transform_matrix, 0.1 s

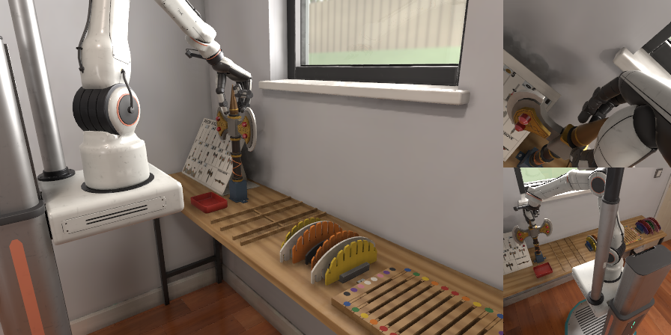R 578 301 371, 0 -1 -100, 100 9 -1, 43, tips 21 34 177, 33 98 178, 9 99 178, -14 57 94, -31 56 84. Base. Camera -131 -900 555, 52 80 -29, 83 -55 -4
matrix: -0.091 0.996 -0.004 0.578 0.996 0.091 -0.015 0.301 -0.014 -0.006 -1.000 0.371; gripper: 0.043; thumb: 0.021 0.034 0.177; index: 0.033 0.098 0.178; middle: 0.009 0.099 0.178; ring: -0.014 0.057 0.094; little: -0.031 0.056 0.084
base: 0.000 0.000 0.000

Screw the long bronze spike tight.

matrix: -0.283 0.959 -0.001 0.578 0.959 0.283 -0.002 0.300 -0.001 -0.002 -1.000 0.372; little: -0.030 0.056 0.084
